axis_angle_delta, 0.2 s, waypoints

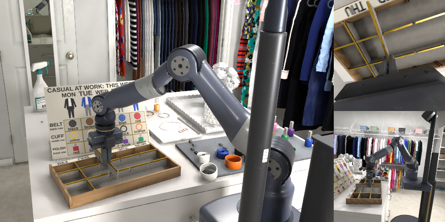R 475 378 984, -1 0 -100, 16 -99 0, 3. Base. Camera -624 626 1592, 86 -37 -34, -39 -92 3

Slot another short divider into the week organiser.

position: 0.0 0.0 -0.7; gripper: 0.0
base: 0.0 0.0 0.0
